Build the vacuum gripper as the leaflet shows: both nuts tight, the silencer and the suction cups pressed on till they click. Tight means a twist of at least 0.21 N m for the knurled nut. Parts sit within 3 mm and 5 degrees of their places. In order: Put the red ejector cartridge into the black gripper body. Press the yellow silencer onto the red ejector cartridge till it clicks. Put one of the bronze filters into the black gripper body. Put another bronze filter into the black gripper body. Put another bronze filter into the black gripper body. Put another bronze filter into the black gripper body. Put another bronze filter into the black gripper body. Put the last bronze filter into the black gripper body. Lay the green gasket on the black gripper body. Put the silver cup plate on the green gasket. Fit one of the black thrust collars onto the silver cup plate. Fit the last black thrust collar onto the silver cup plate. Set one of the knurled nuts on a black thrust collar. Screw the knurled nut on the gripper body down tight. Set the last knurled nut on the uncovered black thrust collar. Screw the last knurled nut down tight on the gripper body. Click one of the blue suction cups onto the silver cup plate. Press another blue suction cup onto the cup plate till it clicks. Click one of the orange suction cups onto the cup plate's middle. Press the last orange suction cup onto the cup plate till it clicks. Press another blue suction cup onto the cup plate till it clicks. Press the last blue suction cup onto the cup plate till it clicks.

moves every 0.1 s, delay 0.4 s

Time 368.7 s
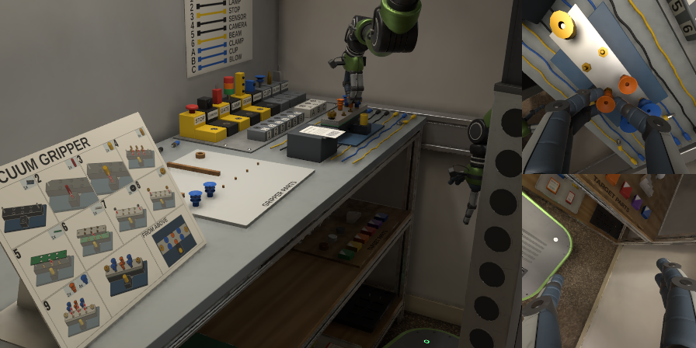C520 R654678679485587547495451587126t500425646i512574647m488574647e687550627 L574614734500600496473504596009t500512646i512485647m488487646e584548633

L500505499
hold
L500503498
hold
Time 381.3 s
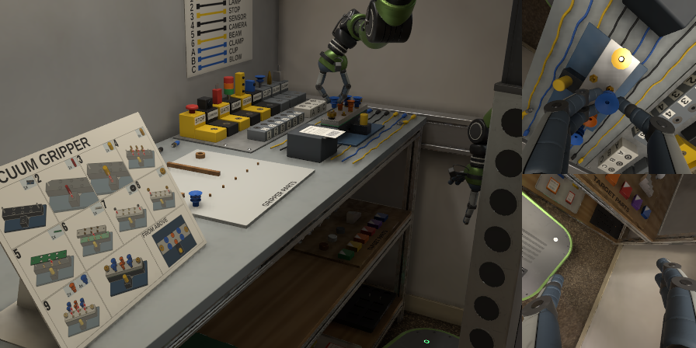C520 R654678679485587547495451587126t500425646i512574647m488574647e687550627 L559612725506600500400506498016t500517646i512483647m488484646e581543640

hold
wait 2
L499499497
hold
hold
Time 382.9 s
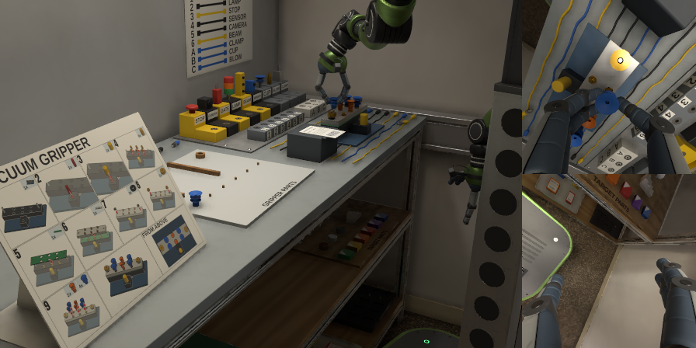C520 R654678679485587547495451587126t500425646i512574647m488574647e687550627 L558612725507600501400507498016t500517646i512483647m488484646e581543640

L500505499
L500505499
L500506498
L500506499
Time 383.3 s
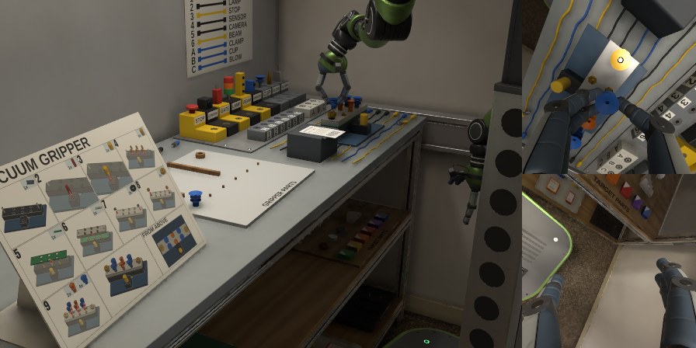C520 R654678679485587547495451587126t500425646i512574647m488574647e687550627 L559613725506600498400506498016t500517646i512483647m488484646e581541642

L500506499
L500505499
hold
hold
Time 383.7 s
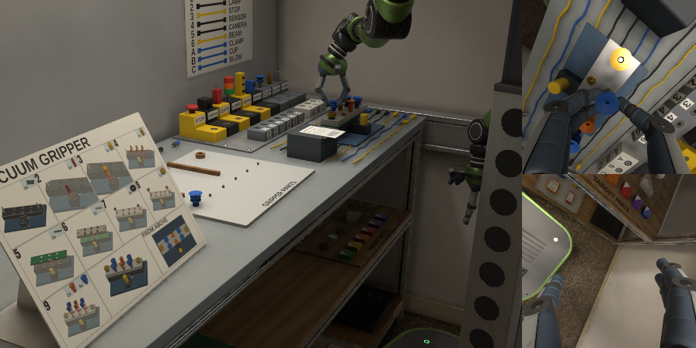C520 R654678679485587547495451587126t500425646i512574647m488574647e687550627 L558615725506600498400505498016t500517646i512483647m488484646e581541643

hold
L500500498t500493498i500507498m500505499
L500499498t500498499i500503499m500502499
Lt500501500i500499500m500499500
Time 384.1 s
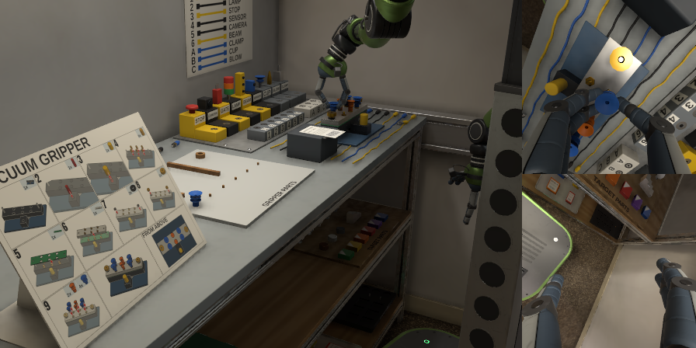C520 R654678678485587547495451587126t500425646i512574647m488574647e687550627 L558616725506600498400505498016t500517646i512483647m488484646e581540643

Lt500502500i500498500m500498500
Lt500503500i500497500m500497500
L500497499t500504500i500496500m500496500
L501486499t500506500i500496500m500494500
L499474497t500504499i500498499m500496500
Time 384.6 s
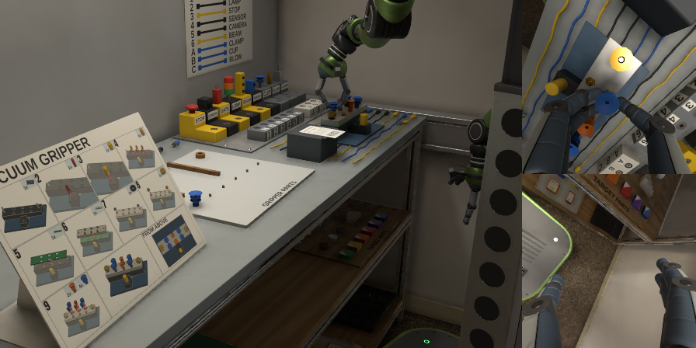C520 R654678679485587547495451587126t500425646i512574647m488574647e687550627 L559616725506600498400506498018t500518646i512482647m488483646e581541643

L491468483500498500500t500506499i500496499m500495500
L480468468500496500500
L471477453500494500500t500503500
L465486444501494500500
L463494440500493500500
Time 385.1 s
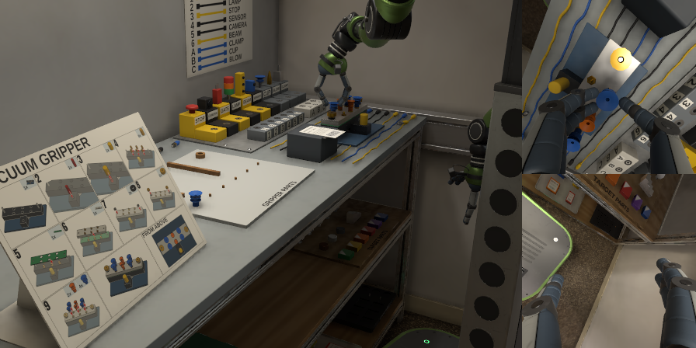C520 R654678679485587547495451587126t500425646i512574647m488574647e687550627 L559614725506600498400505498028t500523646i512477647m488478646e581541642

L462498439500494500500
L462499439500494500500
L462500439500494500500
L462500440500493500500
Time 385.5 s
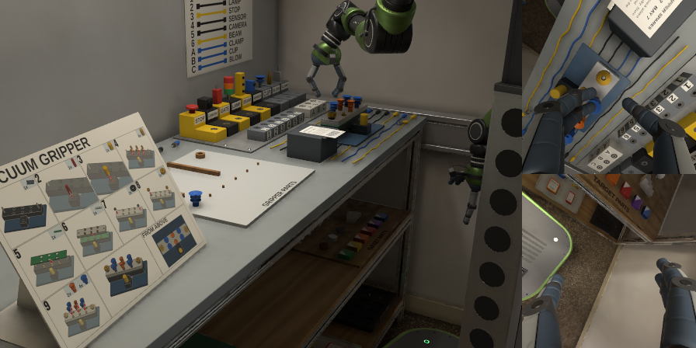C520 R654678679485587547495451587126t500425646i512574647m488574647e687550627 L551604713506600499400505492036t500527645i512474646m488474646e579549630

L462500440499493500500
L463500440499493500500
L463500440500494500500
L463500440500494501500
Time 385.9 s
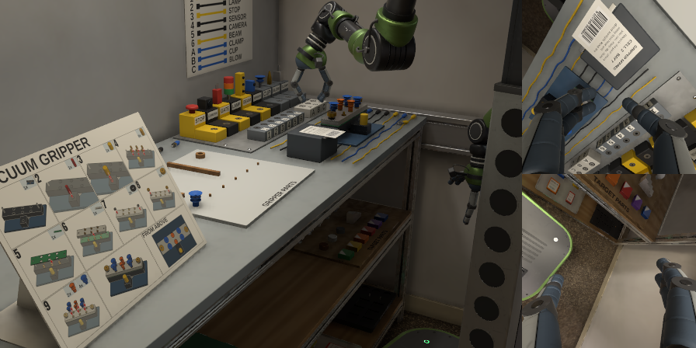C520 R654678678485587547495451587126t500425646i512574647m488574647e687550627 L538604693506600500401506485036t500527645i512474646m488474646e578556613

L463499440500494501500
L463499440499493501500
L463499440500493501500
L463500440500493500500
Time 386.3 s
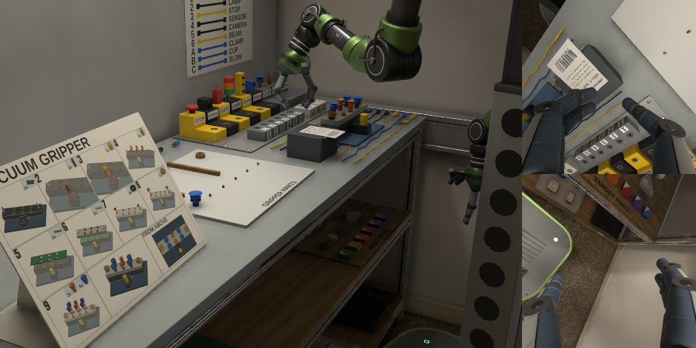C520 R654678678485587547495451587126t500425646i512574647m488574647e687550627 L527604675507600500403506478036t500527645i512474646m488474646e578559601

L462500440500494501500
L462500441499494501500
L463500441499494501500
L463500441499494501500
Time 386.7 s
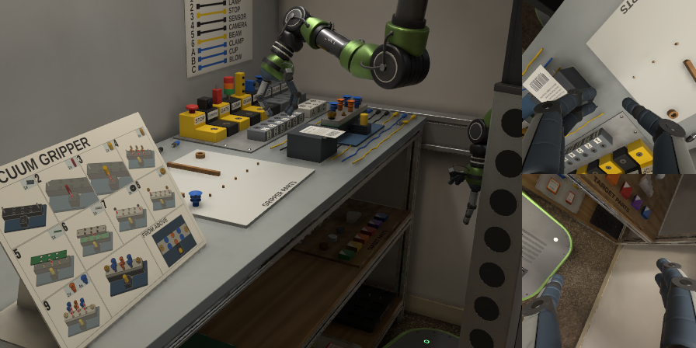C520 R654678678485587548495451587126t500425646i512574647m488574647e687550627 L513604653506600501405506470036t500527645i512474646m488474646e581561592

L463500441500493500500
L462500440500493501500
L462499440500493501500
L462499440499494501500
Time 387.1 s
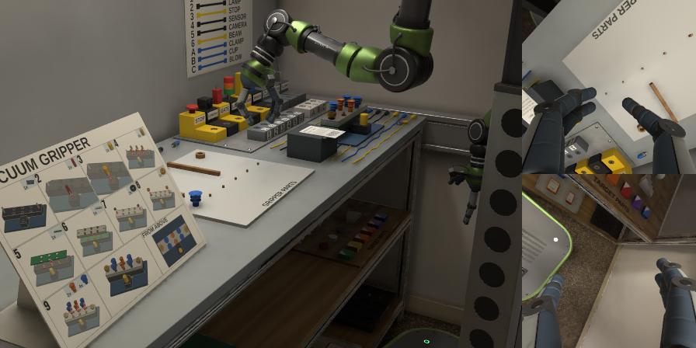C520 R654678678485587548495451587126t500425646i512574647m488574647e687550627 L500604633506600502407506464036t500527645i512474646m488474646e582561588

L462499441499494501500
L462500441499494501500
L464503441500493500500
L466513445500493500500
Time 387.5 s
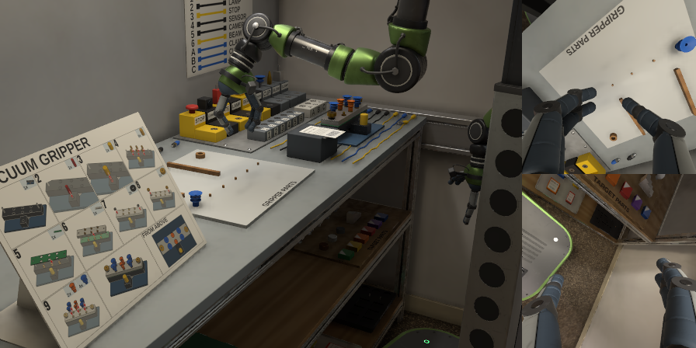C520 R654678678485587548495451587126t500425646i512574647m488574647e687550627 L488604613506600503410507456036t500527645i512474646m488474646e580561587

L469526450500494501500
L476542461499496501500
L483553473
L491551485499499501500
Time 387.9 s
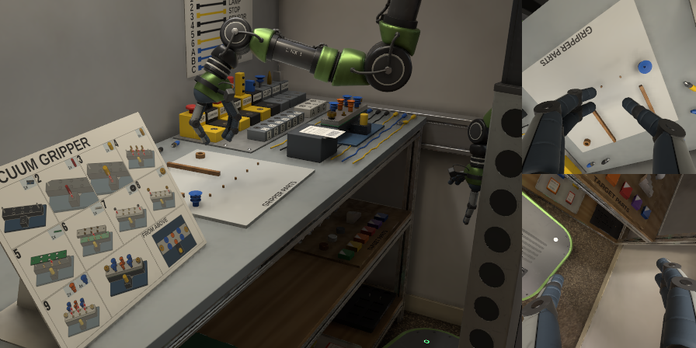C520 R654678678485587548495451587126t500425646i512574647m488574647e687550627 L475604593506600503414507450036t500527645i512474646m488474646e572560587

L497541494
L500525499
hold
hold
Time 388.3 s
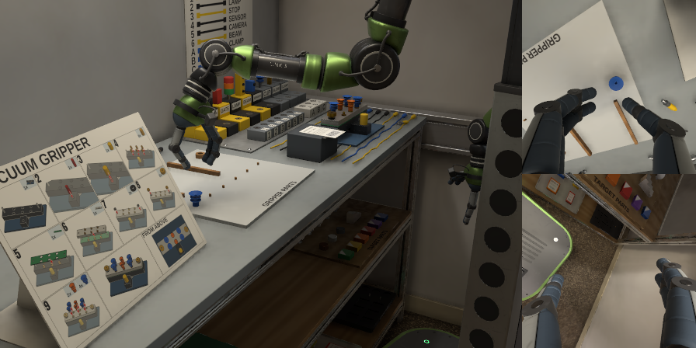C520 R654678678485587548495451587126t500425646i512574647m488574647e687550627 L467614579506600504416507445036t500527645i512474646m488474646e564558585

hold
hold
hold
hold
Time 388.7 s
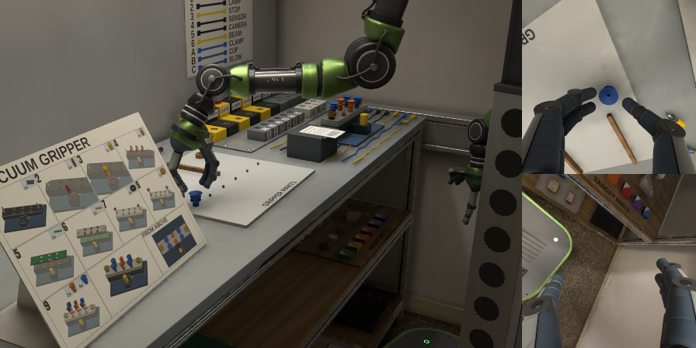C520 R654678678485587548495451587126t500425646i512574647m488574647e687550627 L465627576505600503417506445036t500527645i512474646m488474646e562558585

hold
hold
L502500502
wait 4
L501504500
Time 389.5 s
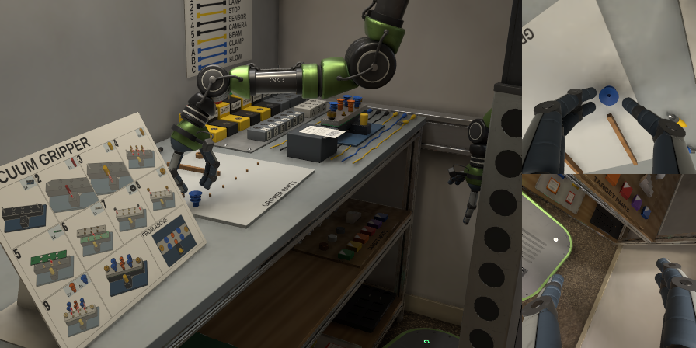C520 R654678678485587548495451587126t500425646i512574647m488574647e687550627 L465627577505600503417506445036t500527645i512474646m488474646e563558585

L501510500
L501513499
L501513500
L501510500
L501507500
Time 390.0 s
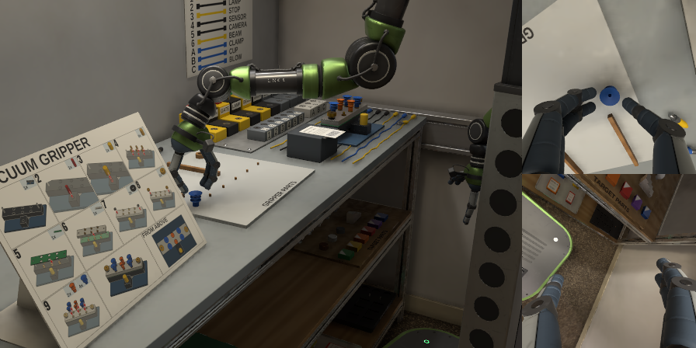C520 R654678678485587548495451587126t500425646i512574647m488574647e687550627 L465628577505600503417506445036t500527645i512474646m488474646e563558585

hold
hold
hold
Lt500496500i500504500m500504500
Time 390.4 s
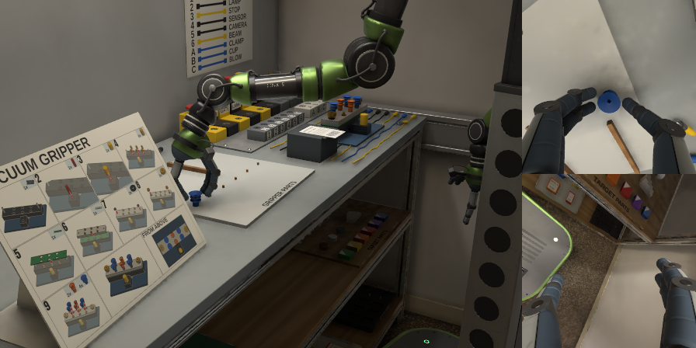C520 R654678678485587548495451587126t500425646i512574647m488574647e687550627 L465632577505600503417506445036t500527645i512474646m488474646e562558585

Lt500495500m500505500
Li500504500
Lt500495500i500504500m500505500
Lt500495500i500504500m500505500
Li500504500
Lt500495500i500504500m500505500
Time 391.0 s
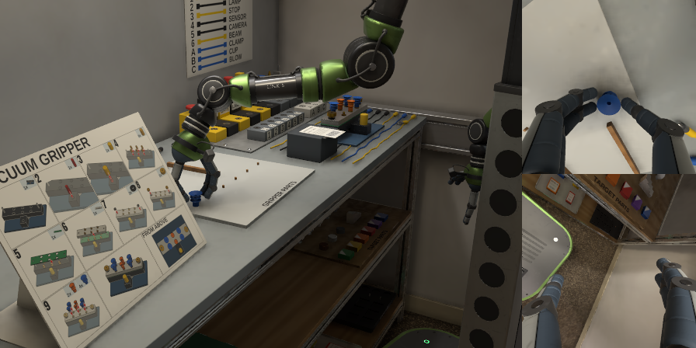C520 R654678678485587548495451587126t500425646i512574647m488574647e687550627 L465633577505600503417506445033t500526645i512476646m488476646e562558585

Lt500501500i500504500m500499500
Lt500501500i500504500m500499500
Lt500498499i500499500m500501499
Lt500494498i500501499m500505499
